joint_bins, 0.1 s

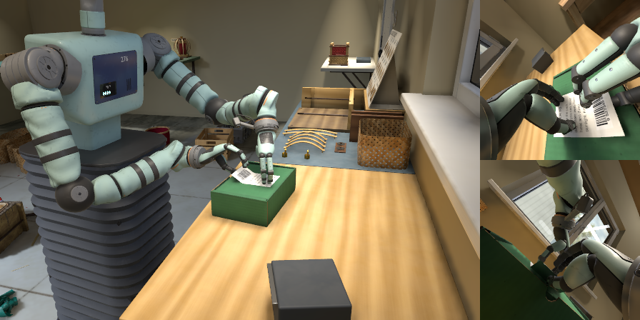R joints 24 12 -55 103 88 77 -121, 491 -9 895, 85 -2 -53, 53 -1 85, 21, tips 13 21 104, 17 54 105, 3 54 105. L joints 54 12 -25 77 73 -90 5, 557 -15 882, 1 -1 -100, -47 88 -2, 40, tips 12 -13 104, 17 -65 106, 3 -65 105. Torso joints 247. Base. Camera 870 -895 1279, -37 86 -35, 92 39 -2

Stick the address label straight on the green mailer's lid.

128 128 128 128 128 128 128 57 128 130 128 128 128 128 128 128 128 128 128 128 128 128 128 128 125 128 128 128 129 128 128 128 127 128 128 128 128 128
